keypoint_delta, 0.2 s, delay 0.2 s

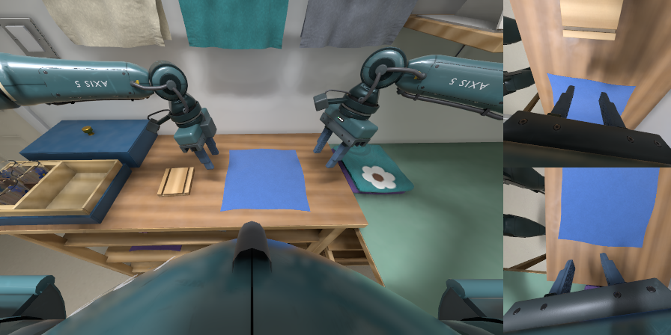R 192 307 317, -20 98 -7, -31 0 95, 48. L -111 329 332, 23 97 -2, 9 0 100, 47. Base. Head 0 48. Camera 427, 0 74 67, 100 0 0

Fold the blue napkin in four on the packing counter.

R479547513479499506503499512 L528533509500498505510498504 B500500500
